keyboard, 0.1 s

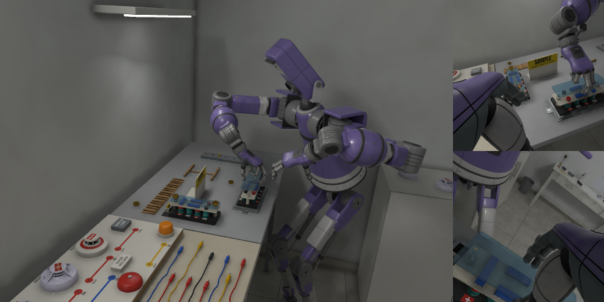R 146 661 1463, 2 100 0, 97 -2 -26, 53, tips 15 11 124, 23 79 125, 7 79 125, -10 42 56. L 258 520 1205, 11 91 41, 97 0 -25, 96, tips 15 12 123, 21 -106 124, 4 -106 125, -13 -107 122. Base. Camera 1582, 2 35 94, 100 -5 0

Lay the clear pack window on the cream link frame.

R> f1 x15
